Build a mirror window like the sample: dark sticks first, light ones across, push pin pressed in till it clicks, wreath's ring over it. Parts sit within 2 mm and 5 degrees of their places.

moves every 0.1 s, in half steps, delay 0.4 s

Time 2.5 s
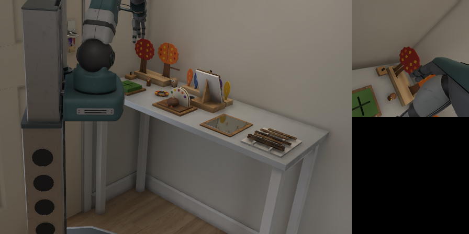C523 R466605725500600500517500599096t515488623i521606624m504606625e452516616

hold
Rm500498500
Ri498500500m500481499
Ri496500500m500456485
Ri495500500m501444462
Rm502457456
Ri498500500m502481467
Rm501495486
Rm501499493
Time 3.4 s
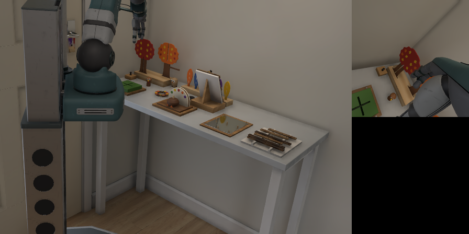C523 R466605725500600500517500599081t515488623i518606624m504563611e452516616

Rt500501500i499499500m500500495
R515502494500504500500t500511501i499489501
R535506489502508501500t500514501
R564510479501516503500t500514499i500485496
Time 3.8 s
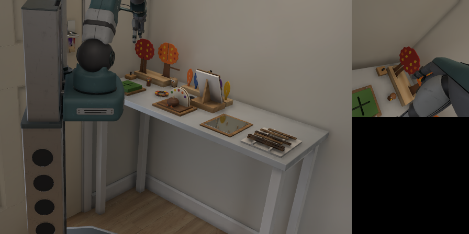C523 R466605725500600500517500599071t515488623i516605624m506543578e452516616

R588514468501522503500t500512493i500487489
R606516461501526503500t500513486i501486483
R613518457503528503500t500511485i501489487
R616518454503528503500t501511488i502490493
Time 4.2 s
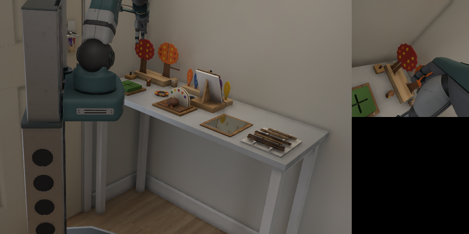C523 R473606723499600501523499597052t515501624i515592625m506544574e454516615

R617518452503528503500t501512494i501490498
R616518448501528503500t502515498i502488500
R615518445503528503500t501509497i501493497m500500499
R612518440504528501500t500500499i500495500m500500501
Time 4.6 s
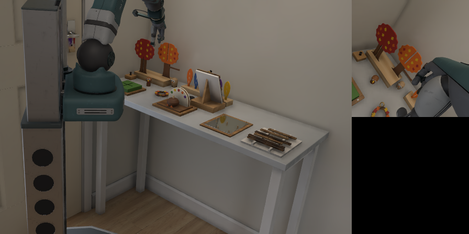C523 R497610714496600503543499590026t516518608i517574608m506544574e460516613

R611520438504528501500t500502500m500500501
R607520432503528503500t500502500i501495499m500499500
R605518430503528503500t501515494i503483491m500500497
R602516422504528501500t500502499i500496499m500500499
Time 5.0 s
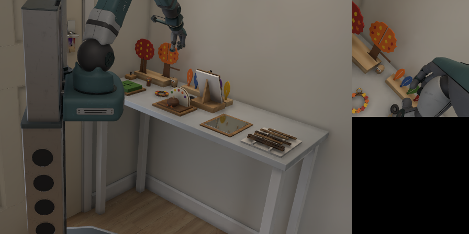C523 R517613704495600506559498581011t517528605i518565606m506544574e468516610

R597516416504528501500t502512495i502491496m500500498
R592518412504528501500t500495503i498509505m500500502
R589518409504528501500t500495503
R586518404504530501500i498509504
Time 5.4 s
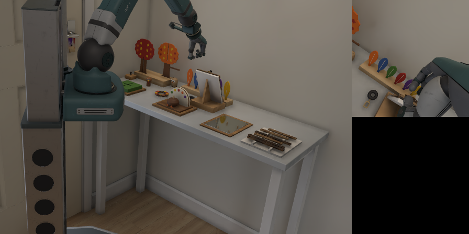C523 R540618688495599510576497565000t517535603i519555604m506543572e475517607

R581518400504530501500
R576516399504528501500
R571516395504528501500
R567516392504528499500
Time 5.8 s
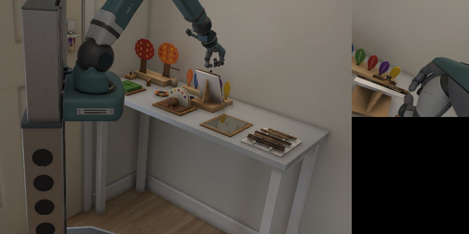C523 R556621673496599514586497550005t518532606i518562607m506543574e481518602

R562518388504528499500
R559516387504530499500
R553516385504530501500
R548516381504530501500
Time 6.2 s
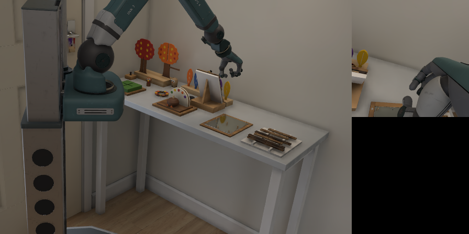C523 R570624652498598517595496532007t518531606i518563608m506543574e486518596

R542516379504528499500
R536516379504528499500
R530516377504528499500
R524516375504530499500
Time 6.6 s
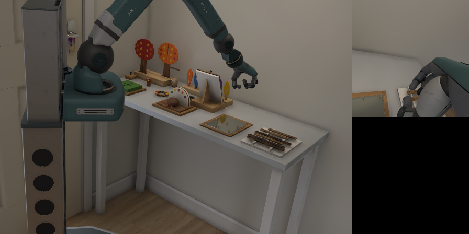C523 R582628626502598521600496508007t518531606i518563608m506543574e491519588

R521516372504530499500
R515516372504530499500
R509516372503528499500
R502514372503528497500
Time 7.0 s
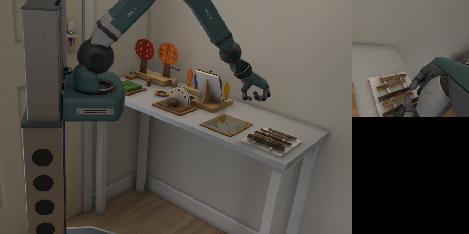C523 R587631605507597524599496490007t518531606i518563608m506543574e494519580

R498514373505530497500
R491514373504530499500
R487514374504530499500
R480514375503530497500
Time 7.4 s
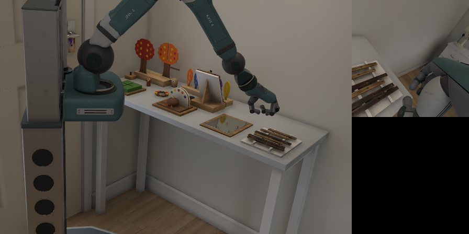C523 R589634580512596525595495469007t518531606i518563608m506543574e496520572

R474514375503530497500
R467514375503530497500
R462514378503530497500
R457514381503530497500
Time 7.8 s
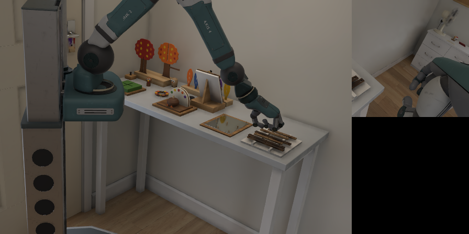C523 R587637555519595525586496449007t518531606i518563608m506543574e496521563

R452514383503530497500
R446514383503530497500
R441512386503530497500
R435512390503532497500
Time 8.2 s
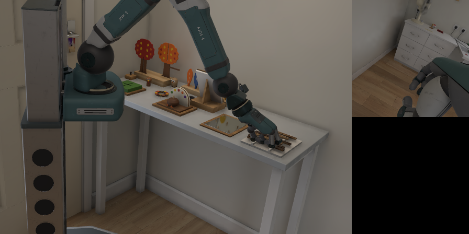C523 R580640531526594523573496432007t518531606i518563608m506543574e494521553

R430512393503532497500
R424514397503532497500
R422512398501532496500
R416512403501530496500
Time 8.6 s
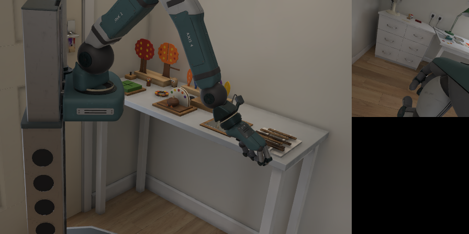C523 R569643509533592519556496418007t518531606i518563608m506543574e491522544

R412512410501532496500
R406512414501532496500
R403510417501532496500
R399510424501532496500
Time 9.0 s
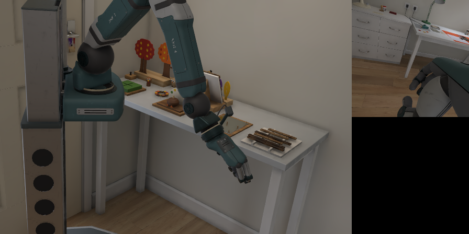C523 R553645489540591513537497407007t518531606i518563608m506543574e486523535

R395510429502532494500
R389510436502532494500
R387510440501532496500
R387510441501532496500
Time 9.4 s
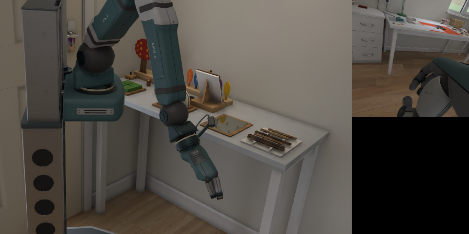C523 R535647472545589505515498401007t518531606i518563608m506543574e479523528

R385510445500534494500
R386510450500534494500
R387510454499532496500
R401508461499526497500
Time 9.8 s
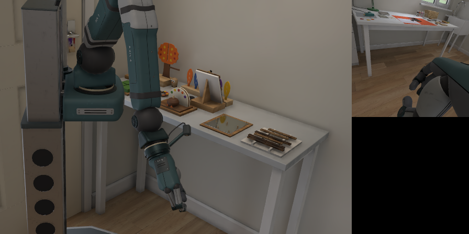C523 R513649460548587495492499400007t518531606i518563608m506543574e471524521

R421506470499520497500
R449504481501514498500
hold
R492500497
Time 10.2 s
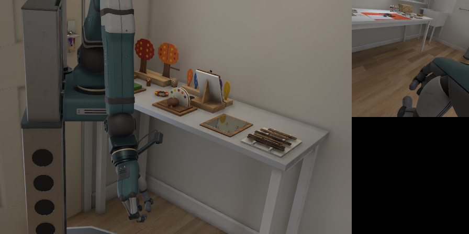C523 R489651450550585483469500405007t518531606i518563608m506543574e462525516

hold
hold
hold
hold
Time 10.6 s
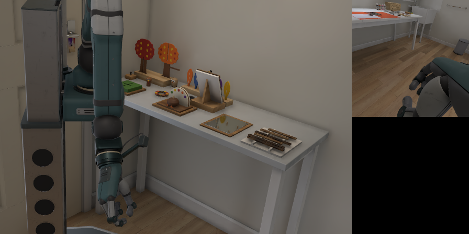C523 R485651448549585481465500407007t518531606i518563608m506543574e459526515

B500500503
B500500508
B500500515
B500500521
B500500526
R502500501 B500500531
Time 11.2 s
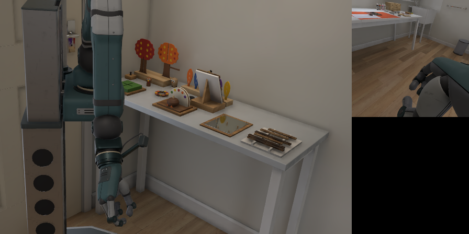C523 R486651448550585482465500406007t518531606i518563608m506543574e459526515

B500500537
B500500542
B500500547
B500500552
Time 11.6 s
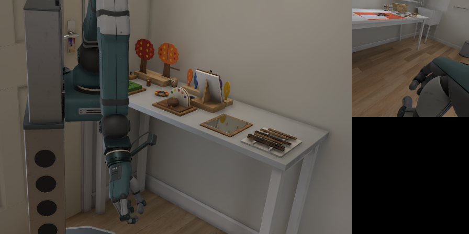C523 R494651453551585485472500404007t518531606i518563608m506543574e463526517

B500500556
B500500561
B500500565
R501500503 B500500569
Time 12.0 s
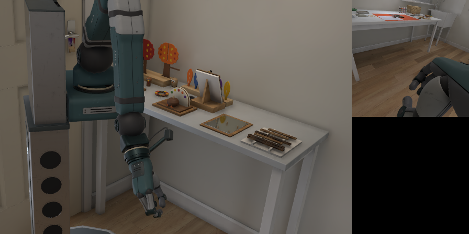C523 R511651464552585493487500401007t518531606i518563608m506543574e469526522

B500500572
B500500576
B500500579
B500500581
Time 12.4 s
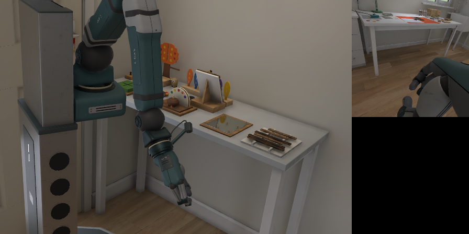C523 R527652479553585502503500400007t518531606i518563608m506543574e477526530

B500500584
B500500586
B500500588
B500500590
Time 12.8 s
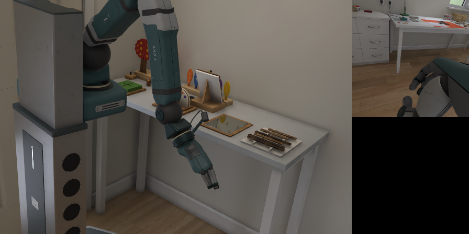C523 R544652503551585514526500403007t518531606i518563608m506543574e485526542

B500500591
B500500591
B500500592
B500500591
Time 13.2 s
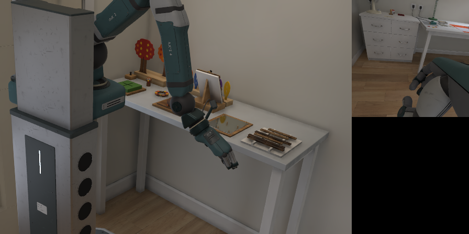C523 R557652533546585526549500413007t518531606i518563608m506543574e489526556

B500500591
B500500590
B500500589
B500500587
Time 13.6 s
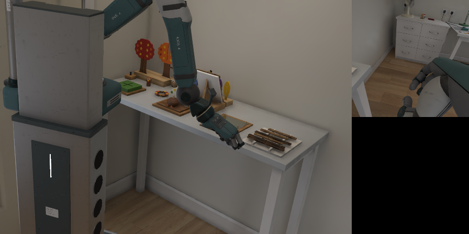C523 R562652567538585537570500429007t518531606i518563608m506543574e490526572

B500500584
B500500583
B500500581
B500500577
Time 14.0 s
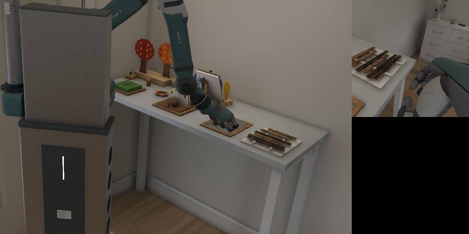C523 R557652601527585545586500448007t518531606i518563608m506543574e487526587

B500500573
B500500570
B500500566
B500500561
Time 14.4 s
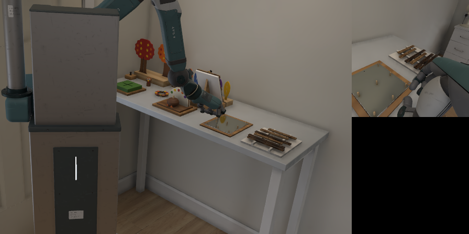C523 R545652632515585551596500472007t518531606i518563608m506543574e482526600

B500500558
R500500500 B500500553
B500500548
B500500543
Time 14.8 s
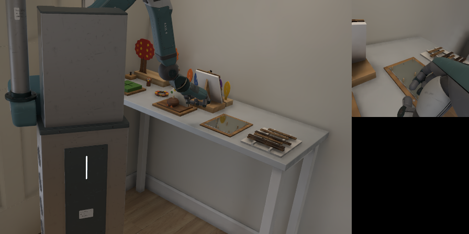C523 R533652650506585552599500488007t518531606i518563608m506543574e474526609

B500500538
R500500500 B500500532
B500500526
B500500521
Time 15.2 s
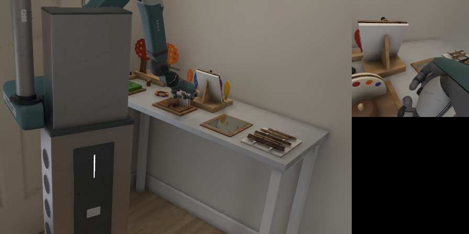C523 R520652664498585553600500503007t518531606i518563608m506543574e468526615

B500500516
R503498499 B500500510
hold
hold
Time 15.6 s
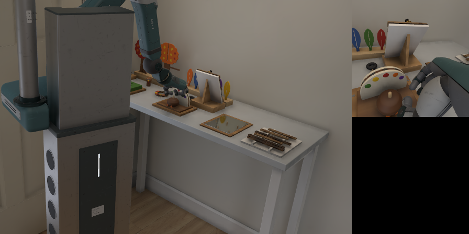C523 R511652672494585552599500511007t518531606i518563608m506543574e464526618

hold
B499500501
B495500503
B490500506
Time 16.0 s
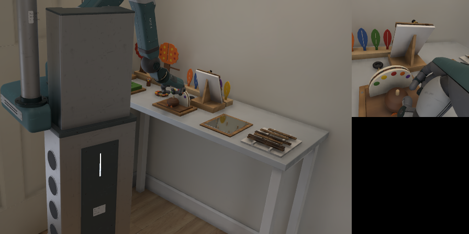C523 R510651672493585552599500512007t518531606i518563608m506543574e463526618

B483500509
B478500512
B472500515
B467499518
B461499522
